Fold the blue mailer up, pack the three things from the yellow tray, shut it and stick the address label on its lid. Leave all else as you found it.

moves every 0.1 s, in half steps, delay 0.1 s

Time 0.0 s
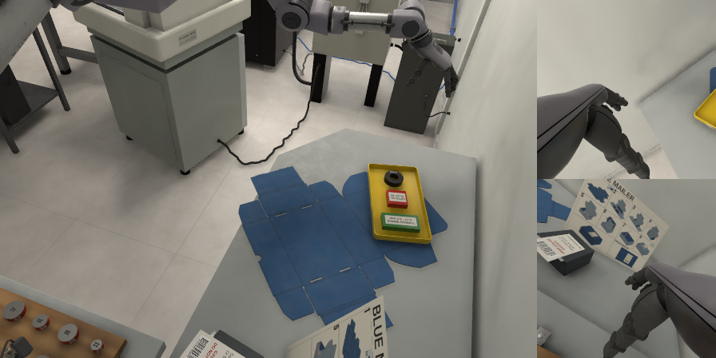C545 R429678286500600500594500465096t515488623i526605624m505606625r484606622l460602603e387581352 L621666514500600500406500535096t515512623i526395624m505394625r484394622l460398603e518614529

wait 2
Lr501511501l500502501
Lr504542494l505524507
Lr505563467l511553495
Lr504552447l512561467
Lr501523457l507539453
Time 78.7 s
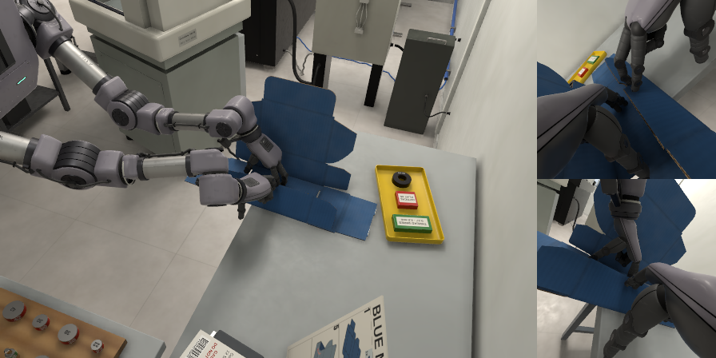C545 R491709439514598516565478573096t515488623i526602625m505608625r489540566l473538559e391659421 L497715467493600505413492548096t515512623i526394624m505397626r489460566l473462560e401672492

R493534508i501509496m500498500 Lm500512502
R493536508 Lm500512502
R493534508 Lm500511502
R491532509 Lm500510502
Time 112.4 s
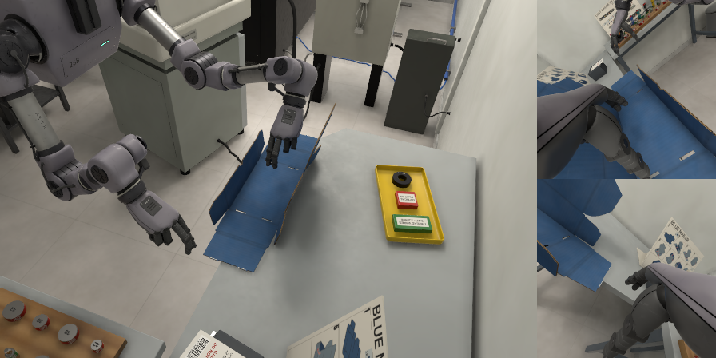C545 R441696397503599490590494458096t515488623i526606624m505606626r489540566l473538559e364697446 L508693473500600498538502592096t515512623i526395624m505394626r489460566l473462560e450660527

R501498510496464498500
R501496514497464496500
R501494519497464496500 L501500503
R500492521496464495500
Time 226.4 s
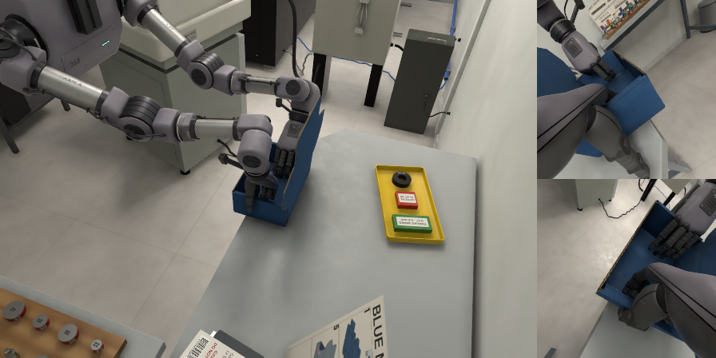C545 R489711434482590460536544582028t516538622i523580625m505582625r488543555l472540551e418656462 L514717487500600496540503591096t515512623i526394624m505392625r484394622l460398603e452666537

Lm500497501
Lm500498501
hold
hold
Rt503523490 Lm500499502
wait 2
R493502508508502498500 Lm500500502
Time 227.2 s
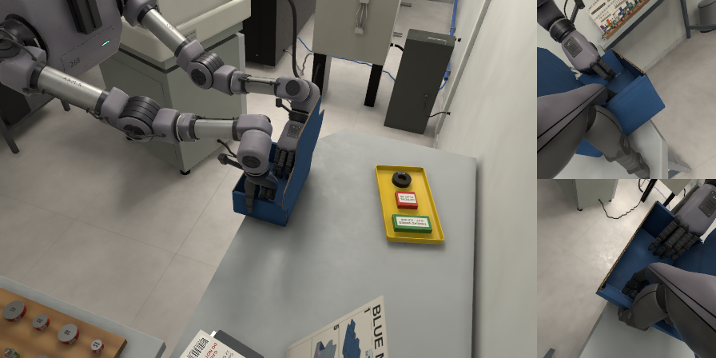C545 R489711434482590460536543582027t516539622i523580625m505582625r488543555l472540551e418657462 L514717486500600497540503591096t515512623i526394624m505392625r484394622l460398603e451666537

R493500505519502494500
R492498502523502492500t503524489m500496499
R493498501524502490500t504525489i500497500m500499500
R493500501525502491500t504526488i500499500m500499500 Lm500501502
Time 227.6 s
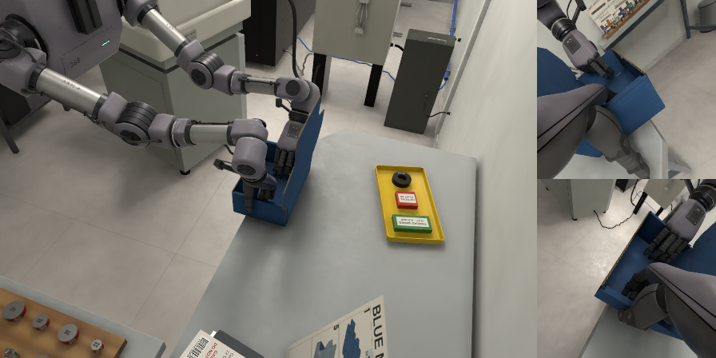C545 R489710434487595472539530587024t515537623i523575625m505577624r488544555l472540551e416659459 L514717486500600496540503591096t515512623i526394624m505392625r484394622l460398603e451666537

R492500498525502491500t505527487
R491502495524502490500
R491506495524502490500i500499500 Lm500502503
R491512495524504493500 Lm500503503
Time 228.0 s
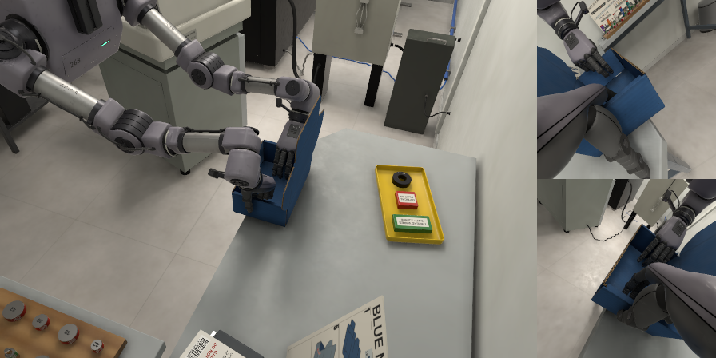C545 R489710435495599487539514591027t515534624i523576625m505577624r488544555l472540551e414662454 L514717487500600497540503591096t515512623i526394624m505391624r484394622l460398603e451666537

R489518494521504495500m500501500 Lm500504503
R489520494515504497500i500499500
Rt503531487i500496500m500499500 Lm500505503
R488520493
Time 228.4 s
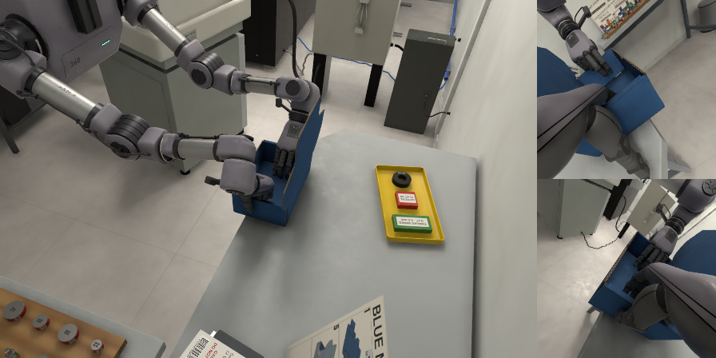C545 R489710435501600496538504592030t516532625i523577625m505578624r488544556l472540551e412663451 L514717487500600497540503591096t515512623i526394624m505391624r484394622l460398603e451666537

R488520493509506505500 Lm500506504
hold
Ri500497499
Rt503529488i500499499m500501500 Lm500507504
Rt502524491i500502500m500504500 Lm500507503
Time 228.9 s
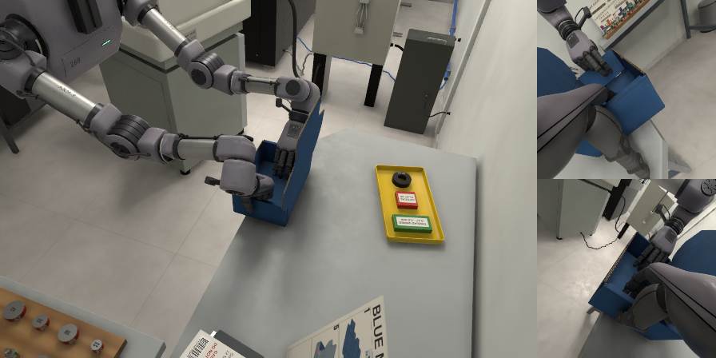C545 R489710435500600496539503592029t515531625i523575626m505576624r488544556l472540551e412663450 L514717486500600496540503591096t515512623i526394624m505392625r484394622l460398603e451666537

R488522493t501520493i500504500m500506500
Rt501518494i501504500 Lm500507503
Rt501516495i500504500m500504501 Lm500507503
Rt501515496m500503501 Lm500507503
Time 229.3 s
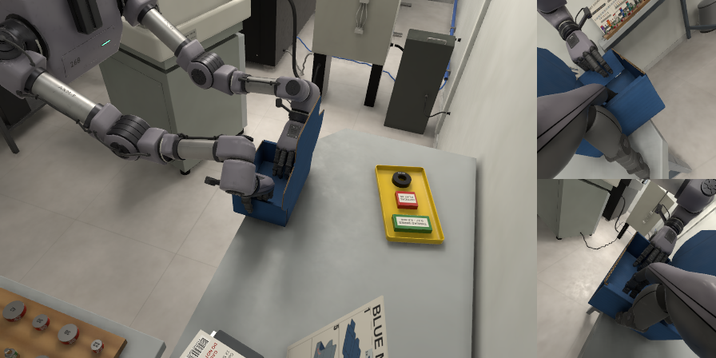C545 R489710436501600496539503592035t515531625i523580625m505582624r488544556l472540551e412663450 L514717486500600496541504591096t515512623i526394624m505392625r484394622l460398603e451666536

Rt501514496i500502501m500503501 Lm500508503
hold
Rt501514496i500501500m500502500
hold
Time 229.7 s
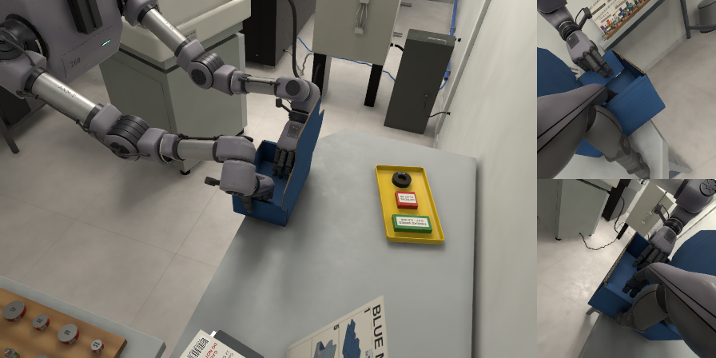C545 R489710436501600497539502592039t515530625i524583626m505585625r488544555l472540551e412663450 L514717486500600496541504591096t515512623i526394624m505393625r484394622l460398603e451666536

Rt500513497 Lm500508503
hold
hold
Lm500509503
R487522491507504504500
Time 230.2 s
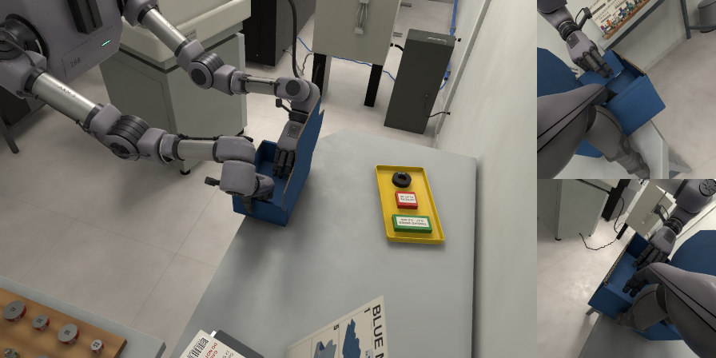C545 R489710436501600497539502592041t515529625i524584625m505586625r488544555l472540551e412663450 L514717486500600496541504591096t515512623i526394624m505393625r484394622l460398603e451666536

R487524491508504502500
R488524489508504502500
hold
R486526488509504505500
